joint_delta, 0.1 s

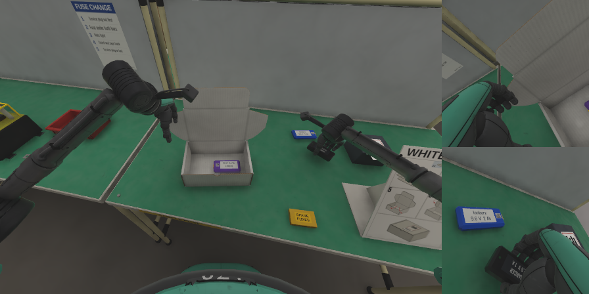R joints 41 53 -50 84 25 -72 77, 553 -407 53, 0 -1 -100, 69 -72 1, 41, tips 16 18 125, 21 74 125, 4 74 125, -13 74 122, -28 71 109. L joints 45 42 -40 123 33 -97 51, 477 150 236, 0 2 -100, -100 -3 0, 68, tips 15 -6 124, 21 -88 125, 4 -88 125, -12 -88 122, -28 -89 109. Torso joints 324. Base. Head 0 46. Camera 103 0 577, 66 0 -75, 0 -100 0

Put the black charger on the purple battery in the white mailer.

R513535511598527430502485t500517497i500491499m500494499r500496499l500500500 L500500501501501499500499t500500500i500500500m500500500r500500500l500499500 B500500500 E500500
